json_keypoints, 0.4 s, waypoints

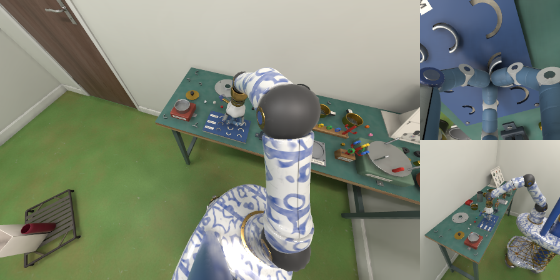R 424 347 23, -1 0 -100, 79 -61 0, 3, tips 0 -9 132, 9 5 132, -7 4 133. Base. Camera -6 189 627, 40 28 -87, 58 -82 0
{"arm": {"points": [424.2, 346.9, 142.7, 414.7, 353.7, 22.8, 432.5, 340.0, 22.7], "thumb": [0.0, -8.7, 131.8], "index": [9.4, 5.2, 132.5], "middle": [-7.3, 4.0, 132.6]}, "base": [0.0, 0.0, 0.000]}

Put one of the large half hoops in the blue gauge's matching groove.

{"arm": {"points": [423.9, 346.6, 140.1, 415.4, 352.9, 20.1, 431.1, 340.5, 20.0], "thumb": [0.0, -7.7, 131.8], "index": [4.4, 3.2, 128.5], "middle": [-4.3, 4.0, 131.6]}}
